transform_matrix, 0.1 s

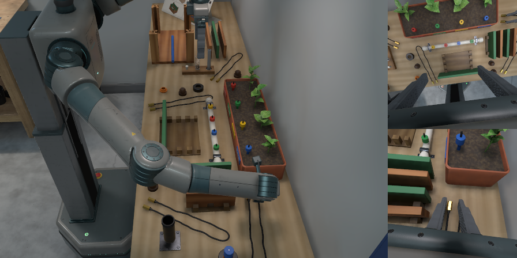R 688 -436 61, 5 58 -81, 100 -9 0, 29. L 521 -57 437, 0 0 -100, 0 -100 0, 128. Base. Camera 438 -1171 1055, 4 73 -68, 100 -6 0
right matrix: 0.074 0.996 0.050 0.688 0.810 -0.089 0.580 -0.436 0.582 -0.002 -0.813 0.061; gripper: 0.029
left matrix: 1.000 0.001 -0.001 0.521 0.001 -1.000 0.002 -0.057 -0.001 -0.002 -1.000 0.437; gripper: 0.128
base: 0.000 0.000 0.000

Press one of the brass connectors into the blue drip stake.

right matrix: 0.074 0.996 0.052 0.688 0.811 -0.091 0.577 -0.436 0.580 0.000 -0.815 0.055
left matrix: 1.000 0.001 -0.002 0.520 0.001 -1.000 0.003 -0.057 -0.002 -0.003 -1.000 0.437
